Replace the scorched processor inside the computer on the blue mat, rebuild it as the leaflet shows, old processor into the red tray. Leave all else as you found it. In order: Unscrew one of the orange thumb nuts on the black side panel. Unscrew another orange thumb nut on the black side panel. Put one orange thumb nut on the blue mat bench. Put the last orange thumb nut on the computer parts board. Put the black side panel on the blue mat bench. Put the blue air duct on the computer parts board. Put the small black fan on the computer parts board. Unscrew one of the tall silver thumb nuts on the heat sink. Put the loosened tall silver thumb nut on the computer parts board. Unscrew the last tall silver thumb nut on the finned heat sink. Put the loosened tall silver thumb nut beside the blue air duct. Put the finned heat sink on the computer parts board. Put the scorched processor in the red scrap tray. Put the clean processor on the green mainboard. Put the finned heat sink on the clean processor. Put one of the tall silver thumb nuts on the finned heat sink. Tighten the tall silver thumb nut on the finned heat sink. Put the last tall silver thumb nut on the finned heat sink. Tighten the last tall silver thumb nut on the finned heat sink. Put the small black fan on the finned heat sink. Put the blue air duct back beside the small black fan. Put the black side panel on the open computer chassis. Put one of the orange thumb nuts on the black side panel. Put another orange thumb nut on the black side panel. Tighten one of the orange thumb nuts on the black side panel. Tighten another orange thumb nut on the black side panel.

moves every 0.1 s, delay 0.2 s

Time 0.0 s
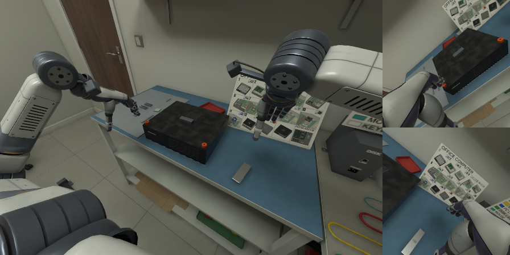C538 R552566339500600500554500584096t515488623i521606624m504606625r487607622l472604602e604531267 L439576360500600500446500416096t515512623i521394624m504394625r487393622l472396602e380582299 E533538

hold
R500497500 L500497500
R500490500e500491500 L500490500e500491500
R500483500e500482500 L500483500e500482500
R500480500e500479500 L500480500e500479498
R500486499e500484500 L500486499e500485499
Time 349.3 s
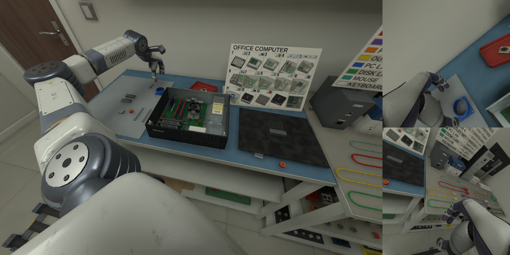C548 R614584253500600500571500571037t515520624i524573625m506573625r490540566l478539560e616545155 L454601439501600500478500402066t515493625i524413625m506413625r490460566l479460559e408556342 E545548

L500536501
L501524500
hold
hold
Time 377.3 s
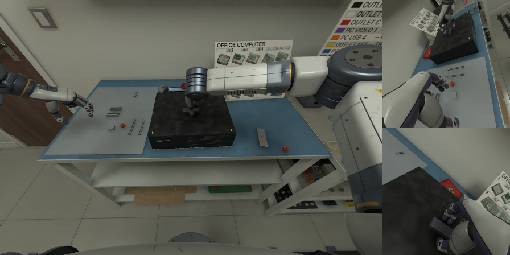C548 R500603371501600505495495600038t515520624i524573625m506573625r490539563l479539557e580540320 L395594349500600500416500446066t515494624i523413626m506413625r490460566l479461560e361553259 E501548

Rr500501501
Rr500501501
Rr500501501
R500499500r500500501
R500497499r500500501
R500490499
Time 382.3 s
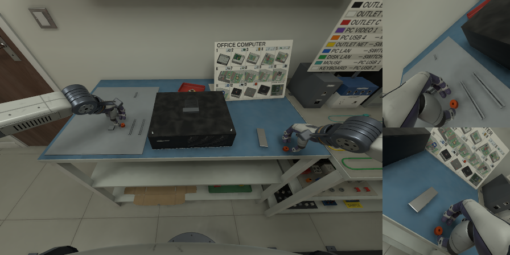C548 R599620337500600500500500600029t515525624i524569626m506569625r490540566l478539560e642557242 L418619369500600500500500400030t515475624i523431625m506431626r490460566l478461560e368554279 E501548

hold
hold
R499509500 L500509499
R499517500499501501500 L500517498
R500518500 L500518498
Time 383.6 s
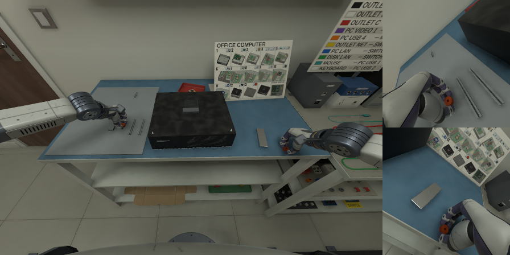C548 R599626337500600499501501600014t515531625i524559626m506561626r490540566l478539560e642557244 L418625369500600500500500400014t515468625i524437625m506440626r490460566l478461560e369555280 E501548

Rt501512496i499495497m500496497r500500497l501500497 Lt500492498i500502499m500504498r500500499l500500499
Rt501516495i499493497m500495497 Lt501486496i499504498m499507497r500500497l501500497
Rm500494497r500500497 Lt501484495i498506498m499508497
Ri498493498r500500497l501500498 Lr500500497
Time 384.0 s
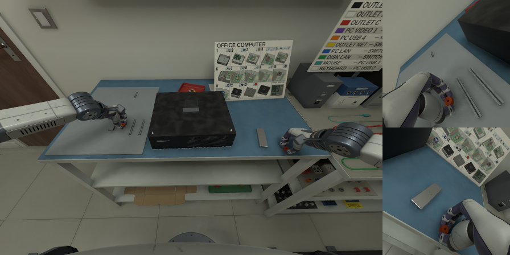C548 R599626337500600499501501600012t515532624i524558625m506560625r490540564l479539558e642557244 L418625369500600500500500400013t515467625i524438625m507441626r490460565l478461559e369555280 E501548

Rl501500498 Li499507498r500500497l501499497
Rr500500497l500500498 Lt501487496
Ri499492497m500493497r500500497l500500498 Lr500500497
Lt500489497i499506499m500507497r500500497l500500498
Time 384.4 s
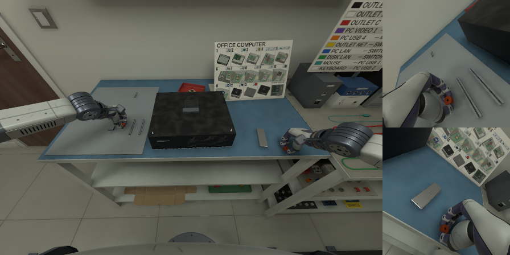C548 R599626337500600499501501600011t515533624i523558626m506560625r490540561l479540555e642557244 L418625369500600500500500400011t516466624i524438625m506442626r490460562l479460555e369555280 E501548

Rr500501497l500501498 Lt500491498i499504499m500506498l500500498
Lr500499497l500500498
R500496500 L500498500t500490497m500505498l500499498
R500489500t502514496i498493498r500501499l500501498 L500495500
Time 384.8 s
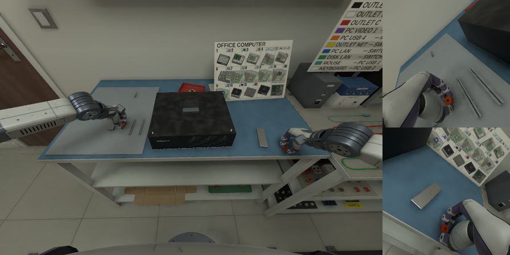C548 R599626337500600499501501600011t515533624i524557625m507560625r490540558l479540553e642557244 L418625369500600500500500400011t516467625i524439625m506442626r490460558l479460553e369555280 E501548

R500477500 L500490500
R500466500 L500486500r499499499l500499499
R500458500r499502499 L500481500
R500456500 L500477500
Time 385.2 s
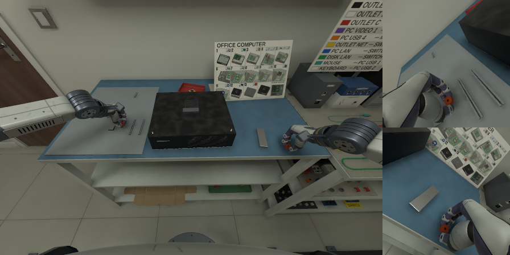C548 R599620337500600500501500600011t515533624i524558626m507560625r490541557l478541551e642557242 L418622369500600500500500400011t516466624i524438625m506442626r490459557l479459551e369555280 E501548

R497457500500495500500 L500475500r500498500
R493457501500488500500 L500474500
R485466502500475500500 L500474500e500489498
R476477504500460500500 L500474500
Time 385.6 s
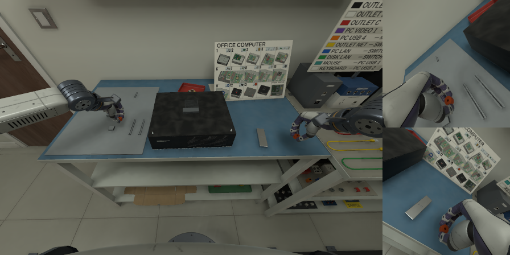C548 R598603337500600500497500600011t515533624i524558626m507560625r490543556l478541551e642557240 L418613369500600500500500400011t516466624i524438625m506442626r490458556l478458551e368553278 E501548

R470489505500449500500 L501474500500499501500
R469496505500445500500e497486530 L502474499500498501500e502496500
R468500505500444500500e495482538 L507476496500494500500e502493502
R469500505500445500500 L514479491500488500500e504490506
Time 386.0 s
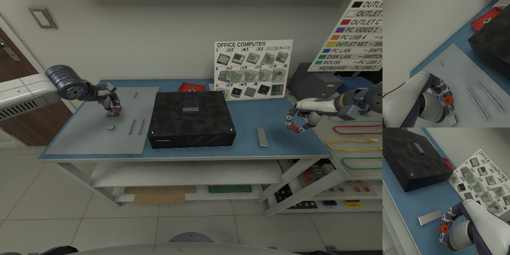C548 R589594338500600500445501583011t515533624i524558626m507560625r490543556l478541551e642555245 L418603369500600500501500400011t516466624i524438625m506442626r490457556l478458550e368549278 E501548

R468502505500445501500 L523484486500481500500
R468502505500445501500 L530492483499475500500
R468502505500445501500 L533498481499472500500t499488496i499506498m500507497
R467501505500444500500e470491561 L535500479500471500500t500487496
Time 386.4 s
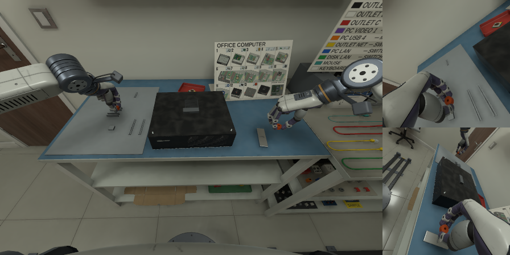C548 R576595340500600500403500523011t515533624i524558626m507560625r490543556l478541551e638548263 L425595364500600500519500402011t516466624i524438625m506442626r490457556l478458550e370546280 E501548

R467501505500445500500e464490560 L534501479500471500500m500508496
R467501504500444500500e458491559 L535502479500470500500i499506498
R469501504500445500500e455495554 L534502479499471501500e537487538
R469501505500446500500e452497549 L535502479499471501500e541482536
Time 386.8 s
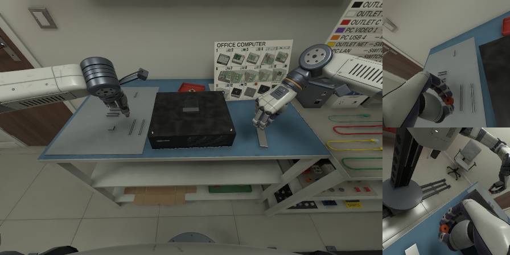C548 R563595341500600500413500450011t515533624i524558626m507560625r490543556l478541551e627544286 L438595356500600501556500417011t515466624i524439625m506442626r490457556l478458550e378542292 E501548

R469501505500446499500e450497544 L535502479499471500500e546476532
R468501504500446499500e448497539 L535501479499471500500e549474528
R467501504500445500500e446487532 L534501479499471500500e550471523
R467501504500445500500e444475525 L534501479499471500500e552472518
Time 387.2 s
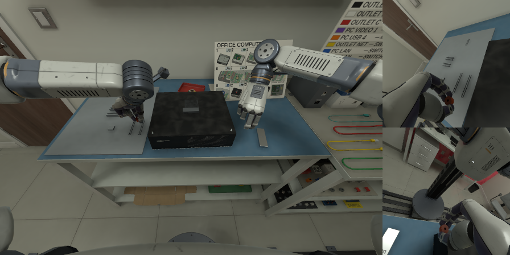C548 R551596343500600500471500404011t515533624i524558626m507560625r490543556l478541551e609543305 L452596348500600501584500445011t515466624i524439625m507442626r490457556l478458550e393536306 E501548

R474500504500456499500e455476516 L527501483500476500500e542477512
R487500501500477499500 L514500491
L505500497499496500500
L501500500
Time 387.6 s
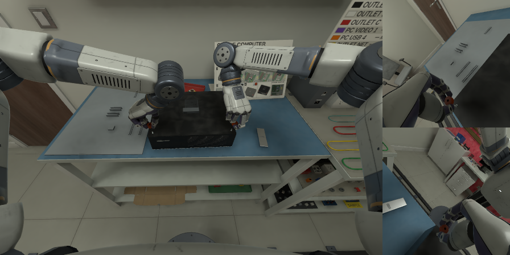C548 R540596344501600500535500406011t515533624i524558626m507560625r490543556l478541551e588536316 L464596341499600501597501477011t515466624i524439625m507442626r490457556l478458550e413525313 E501548

hold
hold
R499502501 L499502500
R500504501 L500505500e502499500
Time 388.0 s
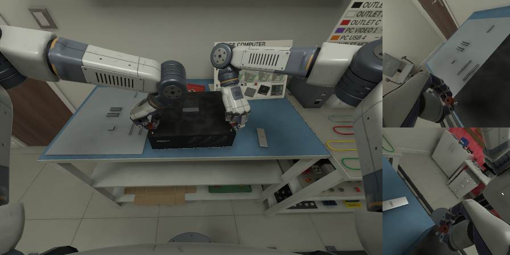C548 R540596344501600500537500407011t515533624i524558626m507560625r490543556l478541551e587536316 L464596341499600500598501478011t515466624i524439625m507442626r490457556l478458550e414525314 E501548

R500506502 L500507500e502499500
R500506502 L500507500e502496499
R500506501 L500506499e501498500
R500506500 L500506499e502498500
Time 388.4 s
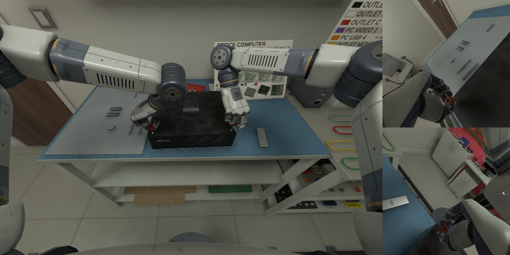C548 R540597345501600500537500407011t515533624i524558626m507560625r490543556l478541551e587536316 L464598341499600500598501478011t515466624i524439625m507442626r490457556l478458550e415524314 E501548

R500507500 L500506500e501498500
R500507500 L500506500e502498500
R500505500i498492497m499494498 L500505500e502500501
R500504500 L501505500e501501501
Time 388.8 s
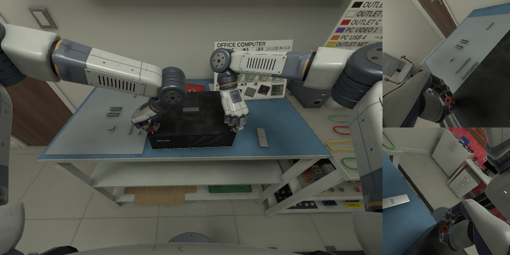C548 R540600345501600500537500407011t515533624i524558626m507560625r490543556l478541551e587538317 L464600341499600500598501478011t515466624i524439625m507442626r490457556l478458550e416523314 E501548

R500503500 L500504500
R500504500 L500504500
R500500500 L500500500
hold
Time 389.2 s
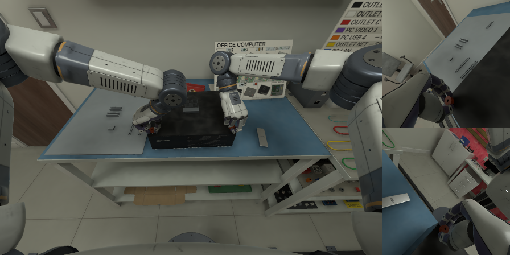C548 R540601345501600500537500407011t515533624i524558626m506560625r490543556l478541551e586538317 L464602341499600500598501478011t515466624i524439625m507442625r490457556l478458550e416523314 E501548

hold
hold
hold
hold
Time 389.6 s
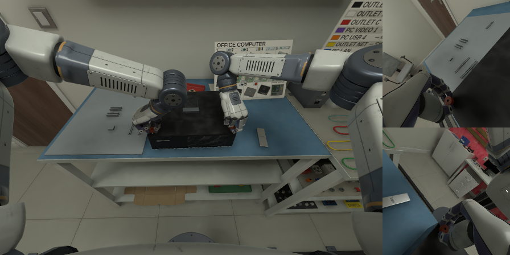C548 R540601345501600500537500407011t515533624i524558626m506560625r490543556l478541551e587539317 L464601341499600500598501478011t515466624i524439625m507442625r490457556l478458550e416523314 E501548

hold
L499502500
L499503500
L499504500t501486495i499506498m499506497
L500500500
hold
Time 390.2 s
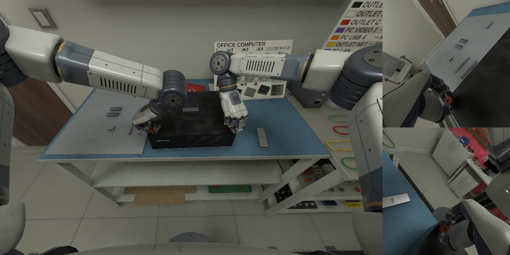C548 R540601345501600500537500407011t515533624i524558626m506560625r490543556l478541551e586539317 L464602341499600500598501478011t515466624i524439625m506442625r490457556l478458550e416524314 E501548

hold
hold
hold
hold
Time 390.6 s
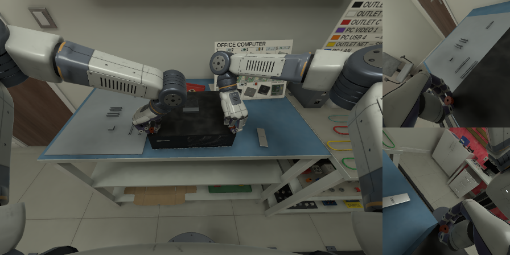C548 R540601345501600500537500407011t515533624i524558626m506560625r490543556l478541551e587539317 L464602340499600500598501478011t515466624i524439625m506442625r490457556l478458550e416524314 E501548

Lt500491498i499505499m501505499r500500499
R500502500
R500503500
R500504500
R500503500
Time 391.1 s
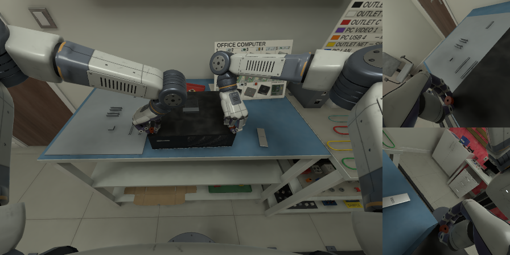C548 R540601345501600500537500407011t515533624i524558626m506560625r490543556l478541551e587539317 L464601341499600500598501478011t515466624i524439625m507441626r490457556l478458550e416524314 E501548

hold
hold
L500494500e500494497
L500489500t501489496m499506497e501487494
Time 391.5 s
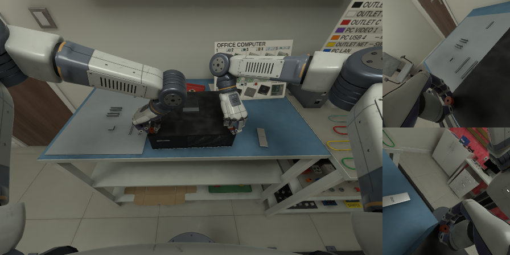C548 R540603345501600500537500407011t515533624i524558626m506560625r490543556l478541551e587539317 L464601341499600500598501478012t515467625i524439625m507441626r490457556l478458550e416524314 E501548

L500485500e503483493
Rt500513496 L500485500e502484493
Le501489495
L500496500
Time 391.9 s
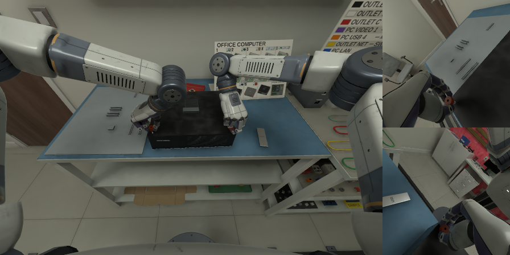C548 R539602345501600500537500407011t515533624i524558626m506560625r490543556l478541551e587539317 L464598340499600500598501478011t516466624i524439625m506442626r490457556l478458550e417520312 E501548

hold
hold
hold
L500502500
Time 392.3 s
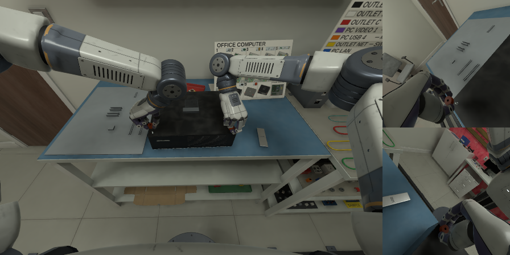C548 R540603345501600500537500407011t515533624i524558626m506560625r490543556l478541551e587539317 L464595340499600500598501478011t516466624i524439625m506442626r490457556l478458550e417517311 E501548

L500504501
L500506501
L500506501
L500506500
L500506500
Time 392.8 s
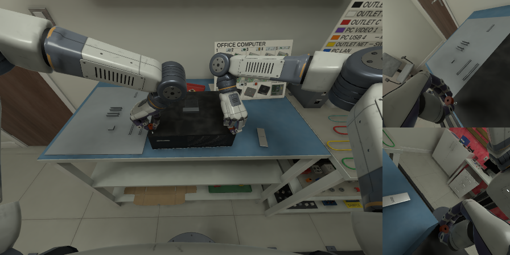C548 R540603345501600500537500407011t515533624i524558626m506560625r490543556l478541551e587539317 L464597341499600500598501478011t516466624i524439625m506442626r490457556l478458550e417518312 E501548

L500507500
L500507500
L500506500
L500505500
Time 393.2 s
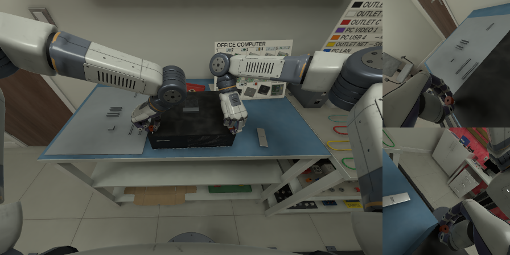C548 R540603345501600500537500407011t515533624i524558626m506560625r490543556l478541551e587539317 L464599341499600500598501478011t516466624i524439625m506442626r490457556l478458550e418519312 E501548

L500505500
L500504500i498506498
L500503500
L500503500
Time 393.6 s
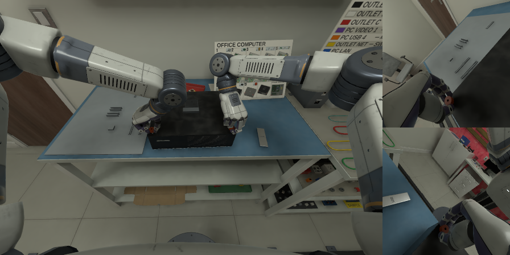C548 R540603345501600500537500407011t515533624i524558626m506560625r490543556l478541551e587539317 L464602341499600500598501478011t516466624i524439625m506442626r490457556l478458550e418520313 E501548

L500503500t500491498i499505498m500505498
L500503500
hold
hold
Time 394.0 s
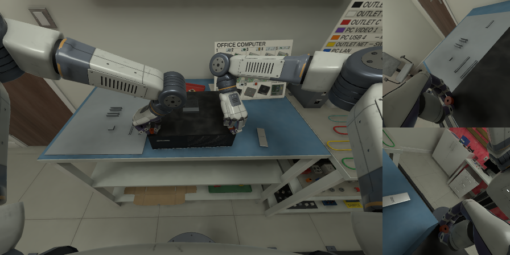C548 R540603345501600500537500407011t515533624i524558626m506560625r490543556l478541551e587539317 L464603341499600500598501478012t515467624i523439625m506442626r490457556l478458550e418521313 E501548

R501500500500524500500 L500501500500524499500t500489497i499506498
R501500500500549501500e525504490 L500501500500549498500t500487496i499507498m500506498e471494485
R501500500500565501500 L499501500501565499500t500486496
R500500499500566500500e542500478 L500501500501566499500m500506497e449500471
R500501499500566500500t503513496m500493497 L500501500501567500500
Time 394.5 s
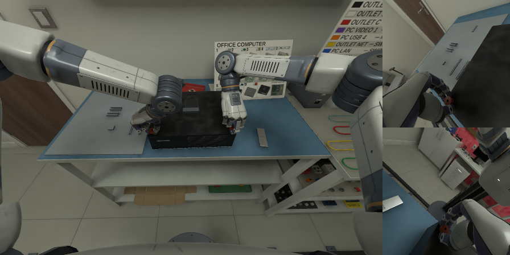C548 R540603345500600500508500400011t514533624i524558625m506560625r490543556l478541551e591540316 L463603341500600500587499451011t515467624i523439625m506442626r490457556l478458550e413520311 E501548

R500500500500565500500e547495466 L500501500500566500500e441513460
R500500500500563501500 L499501499501563500500
R500500500501558501500e538490464 L499501499501558500500e457513462
R500500500501551501500 L499501500501551499500e473505470
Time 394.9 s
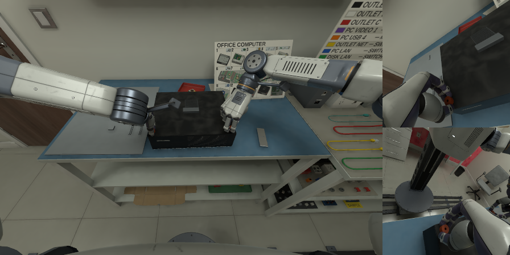C548 R540603345501600500428501431011t514533624i524558625m506560625r490543556l478541551e608540306 L463603341500600499516499401011t515466625i523439625m506442625r490457556l478458550e392522299 E501548

R500500500501541501500 L500501500500542499500
R500500500500535501500 L500501500500536499500
R500500500500533500500e508483482 L500501500500533499500e490510493
R500500500500533500500 L500501500500532500500e488523497
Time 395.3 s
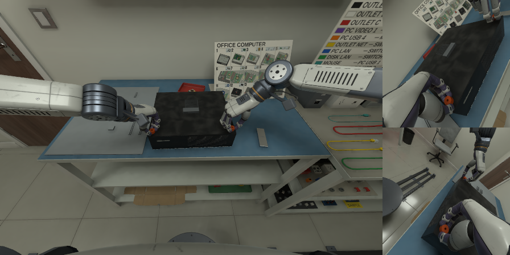C548 R539603344500600500400500494011t514533624i524558625m506560625r490543556l478541551e619536294 L463603341500600500449500414011t515466624i523439625m506441625r490457556l478458550e380524287 E501548

R500500500501532500500 L500501500500531499500e487534501
R500500500500531500500 L500501500500531499500e490537504
R500500500500531500500 L500501500500531500500e494536507
R500501500500530500500e475455497 L500501500500531500500e499534510
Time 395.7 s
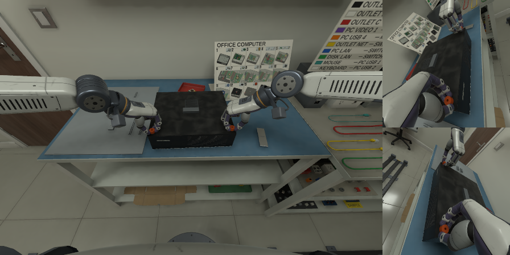C548 R539603344500600500407500537011t515533624i524558625m506560625r490543556l478541551e622529287 L463603341500600500417500444011t515466624i523439625m506441625r490457556l478458550e376532285 E501548

R500501500500527499500e480467499 L500501500500528500500e502529512
R500501500499526499500e491488501 L500501500500526500500e505525512
R500501500500525500500e503507503 L500501500500525500500
R500501500500525500500e508517505 L500501500500525500500e509513514
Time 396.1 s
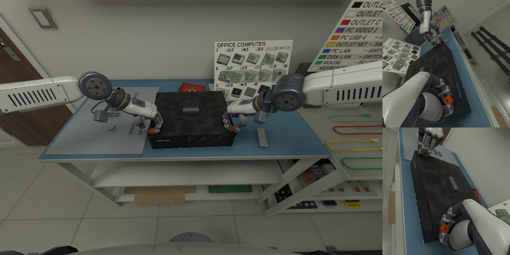C548 R539603344500600500428500570011t515533624i524558625m506560625r490543556l478541551e614513285 L463603341501600500402501481011t515466624i523439625m506441625r490457556l478458550e375545289 E501548

R500501500500528500500e509524510 L500501500500528501500
R500501501500540500500e504532519 L500501500501539501500
R500501501500552500500e489526530 L500501500500551501500
R500501501500561500500 L500501500500560501500
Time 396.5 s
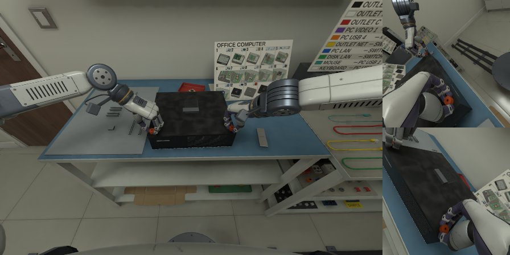C548 R539603344501600500456501590010t514533624i524558625m506560625r490543556l478541551e616518287 L463603341501600500401501516011t515466624i523439625m506441625r490457556l478458550e378550294 E501548

R500501501500565499500e451494541 L500501501500564501500e545499538
R500500501500566499500 L500501500500566501500e548494535
R500500501500565499500 L500501500501565501500
R501501501500565499500e448497527 L501501500501565501500e543481523
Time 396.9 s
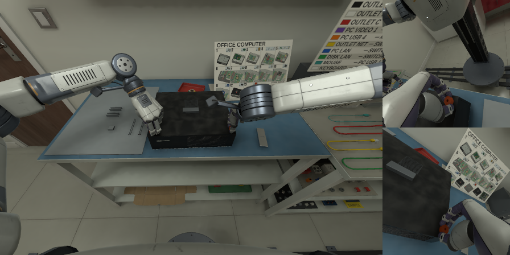C548 R539603345499600500531500595011t515533624i524557625m506559625r490543556l478541551e606523300 L463603341501600501439500579011t515466625i523439625m506441625r490457556l478458550e392552308 E501548

R501500501499563499500t503511497i499494498m500496498e455499521 L501501501501562501500t501489496i499506498m500506498e541462515
R500498500499545499500t501505499i500498499m500499499 L500499501500544501500t500496499i500502500m500502500e530462508
R500497500499518500500t500499500i500501500m500501500 L500498501500517501500t499501500i500499500m500499500
R500497500499483500500t500497500i500504500m500503500 L499498500500482501500t499503500i500497500m500497500
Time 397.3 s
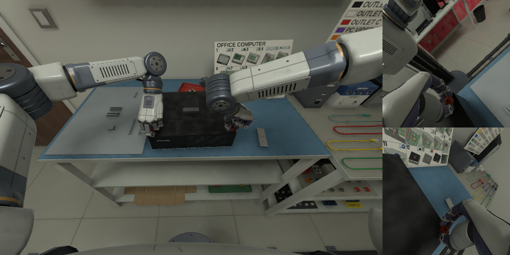C548 R539603345500600501593500538011t514532624i523557625m506559625r490543556l478541551e587522311 L464603341502600500522499598011t515466625i523439625m506442625r490457556l478458550e409544317 E501548

R500498499499455500500t501496500i500506500m500505500e526492485 L498499499501454500500t499505500i500496500m500495500e476501490
R500499498499439500500t501495499i500509500m500507500r500498503l501498502 L498499499500439500500t500507500i500493500m500492499r500501502l500500503
R500500498500435500500t501496500m500505500r500498506l501498505e549499472 L499499499500435500500t501504500i500496500r500502506l500501503e459500477
R501500499500434501500t500499500i500504500m500502500r500499504l500499504 L500499500499434499500i500499500m500497500r500502505l501502506
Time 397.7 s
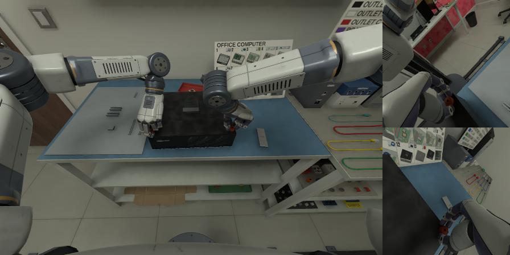C548 R539602345500600500588500547017t514529625i524560625m506562625r490543556l478541551e589521310 L463603341501600500511500599017t514469625i523436625m506438626r490457556l478458550e409540316 E501548

R501500499500436501500r500500503l500499503e556511462 L501499500500434499500r500501507l500501503e455497465
R500500499500438501500r500500502l500500502 L500499500500436499500m500501500r500501505l501502503
R500500499500442500500e540512465 L500499499500441499500r500501504l501501503e462492463
R500500500500448501500r500500502l501500502e527506472 L500499500500448498500r500500502l501501503
